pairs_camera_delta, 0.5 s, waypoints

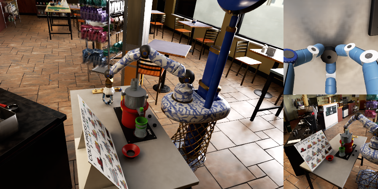R -265 65 1576, -9 87 49, -31 45 -84, 20, tips 0 -20 146, 14 9 146, -15 9 146. Base. Camera 878, 9 -86 -50

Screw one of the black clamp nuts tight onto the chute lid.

position x=+13 y=-58 z=-40 rotation rx=+0.2 ry=-1.3 rz=-0.6 grip=-15 thumb thumb_x=+0 thumb_y=+20 thumb_z=-10 index index_x=-25 index_y=-15 index_z=-17 middle middle_x=+25 middle_y=-15 middle_z=-17 | base forward=+0 left=+0 turn_left=+0.0
